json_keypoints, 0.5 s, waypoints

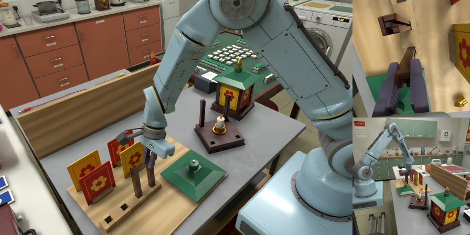R 461 287 139, -3 34 -94, 100 8 0, 15. Base. Camera 32 543 665, 60 -53 -60, -67 -74 -2
{"arm": {"points": [464.0, 245.5, 252.0, 443.2, 285.2, 139.4, 477.9, 287.9, 139.3]}, "base": [0.0, 0.0, 0.000]}

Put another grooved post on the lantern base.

{"arm": {"points": [463.5, 232.7, 308.8, 448.1, 272.3, 196.1, 468.3, 274.7, 196.1]}, "base": [0.0, -0.1, 0.000]}
